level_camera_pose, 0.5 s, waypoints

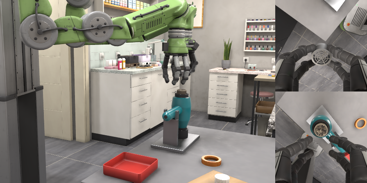R 138 130 1066, 0 100 0, 37 0 -93, 34, tips 18 -25 147, 18 25 146, -18 25 147, -18 -25 147. L 203 122 1286, 0 100 0, -99 0 -12, 21, tips 19 19 145, 18 -18 146, -18 -17 146, -18 19 146. Base. Camera 364, 0 16 99, 100 -1 0
R534532517500600500537500407034t500500500i500500500m500500500r500500500 L551531572500600500401500488021t500500500i500500500m500500500r500500500 B500500500

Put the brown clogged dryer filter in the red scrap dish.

R541542519500600500537500407017t500507500i500489500m500493500r500510500 L551531572500600500401500488006t499490497i500518493m500515494r500481493
